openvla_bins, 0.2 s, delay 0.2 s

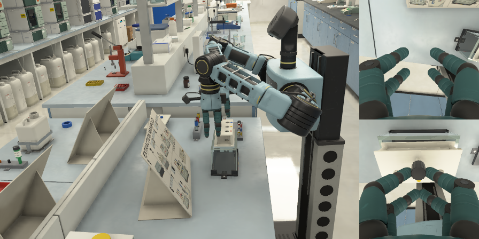R 187 -19 1445, 16 91 38, 16 -40 90, 16, tips 19 -17 130, 19 15 130, -19 6 127, -19 -6 127. L 107 34 1136, 8 92 39, 2 -39 92, 30, tips 19 23 131, 19 -23 131, -19 -23 131, -19 23 131. Base. Camera 798, -7 -92 -39

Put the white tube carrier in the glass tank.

129 147 136 128 129 129 2 128 128 128 128 128 128 128 128 128 128 128 128 128 128 128 128 128 128 69 128 128 128 128 128 128 128 128 128 128 128 128 128 128 128
